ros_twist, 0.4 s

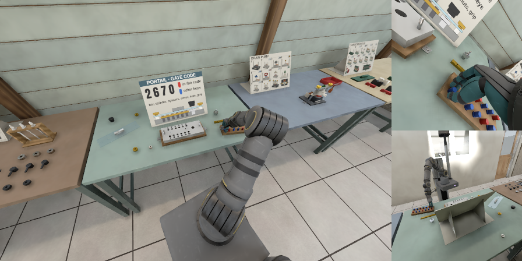R 442 -344 37, 0 0 -100, 93 -37 -1, 12, tips 13 27 105, 20 50 106, 5 52 105. Base. Camera 8 119 688, 59 -33 -74, -49 -87 0

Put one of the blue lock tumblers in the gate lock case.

twist: {linear: {x: 0.000, y: 0.000, z: 0.000}, angular: {x: 0.00, y: 0.00, z: 0.00}}
gripper: {position: 0.000}
thumb: {thumb_x: 0.000, thumb_y: 0.006, thumb_z: -0.003}
index: {index_x: 0.000, index_y: -0.013, index_z: 0.000}
middle: {middle_x: 0.000, middle_y: -0.005, middle_z: -0.003}
cmd_vel: {linear: {x: 0.000, y: 0.000}, angular: {z: 0.000}}
